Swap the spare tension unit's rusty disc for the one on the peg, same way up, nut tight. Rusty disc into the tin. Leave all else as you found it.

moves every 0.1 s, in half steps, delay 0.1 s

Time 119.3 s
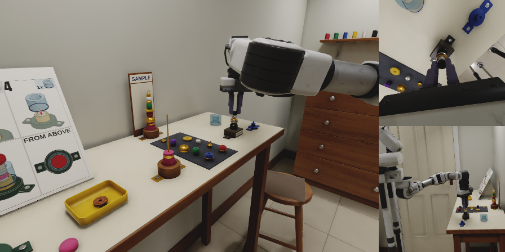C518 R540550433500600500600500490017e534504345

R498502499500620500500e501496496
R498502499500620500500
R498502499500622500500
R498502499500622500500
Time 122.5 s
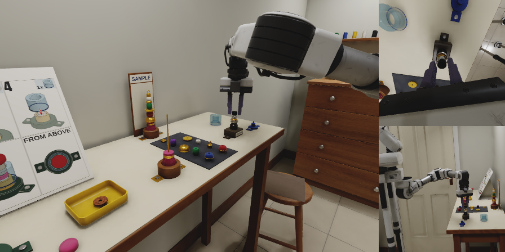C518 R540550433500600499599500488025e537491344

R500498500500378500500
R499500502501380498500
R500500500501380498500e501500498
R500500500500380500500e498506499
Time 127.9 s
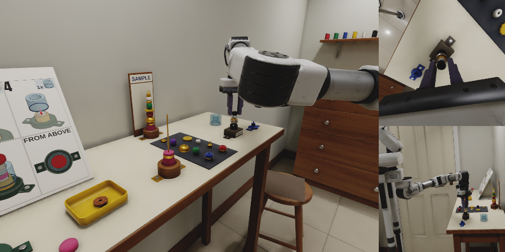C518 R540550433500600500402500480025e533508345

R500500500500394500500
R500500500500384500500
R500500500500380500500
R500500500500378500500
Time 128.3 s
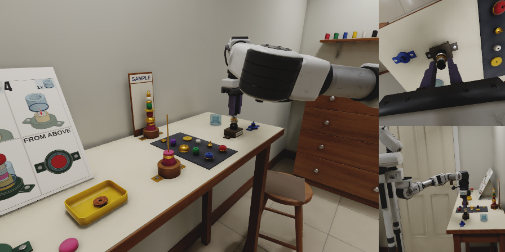C518 R540551433500600500440500420025e534504344

R500498500500378500500
R500500500500380500500
R500500500500380500500
R500500500500380500500
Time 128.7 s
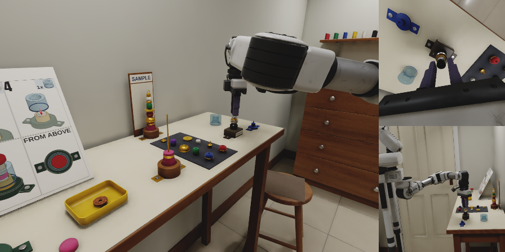C518 R540551433500600500520500402025e535499344

R500498500500378500500
R499498502501378498500
R500500500501380498500
R500500500500380500500
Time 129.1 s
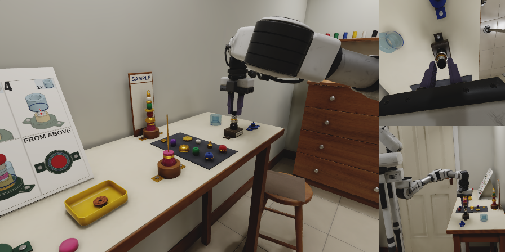C518 R540550433500600500586500449025e536494343

R500500500500380500500
R500500500500378500500
R500500500500378500500
R500498500500380500500e503492500
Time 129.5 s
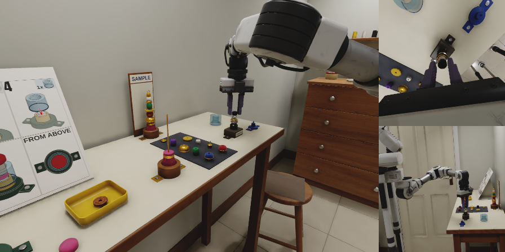C518 R540551433500600500595500530025e538487344

R500500500500380500500e498504499
R500500500500380500500e500500500
R500500500500378500500e498504499
R500500500500378500500
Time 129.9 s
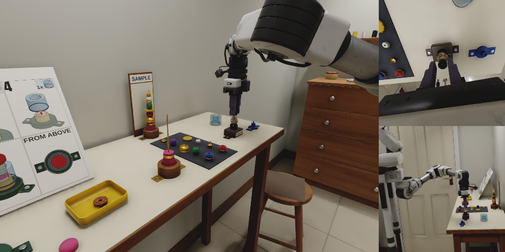C518 R540550433500600500542500591025e538487343

R500500500500380500500e500502497
R500500500500380500500e500502500
R502500501500380500500
R500500500500380500488
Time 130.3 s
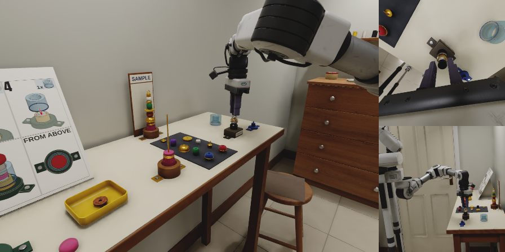C518 R540550433500600500460500592025e538486343

R500500500500384500500
R500500500500396500500e510472500
R498500499500434500500
hold
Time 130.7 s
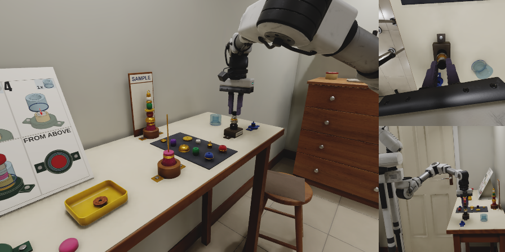C518 R540551433500600500408500540017e541481344

R499500502500496500500
R499500502500500500494
hold
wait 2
R497500500500542500500
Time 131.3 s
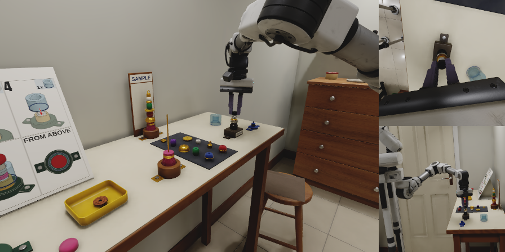C518 R540551433500600500406500535017e541480344

R497500500500582500500
R500500500500610500500
R500500500500618500500
R500500500500622500500
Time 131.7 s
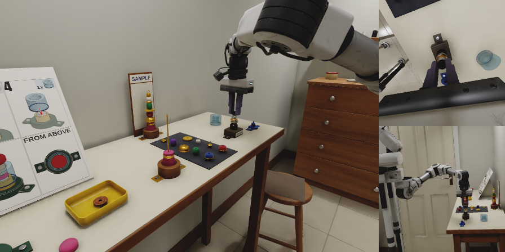C518 R540551433500600500448500585017e539486344

R500500500500620500500
R500500500500620500500e488540499
R500500500500620500500
R500500497500622500500
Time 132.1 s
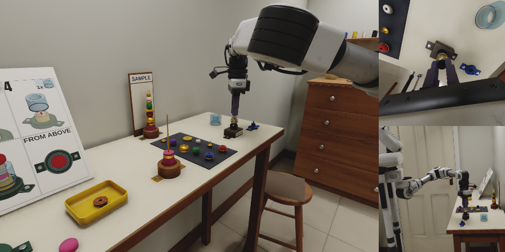C518 R540551433500600500528500596017e536493344

R500500497500622500500
R500500497500622500500
R500500497500620500500
R500500497500620500500
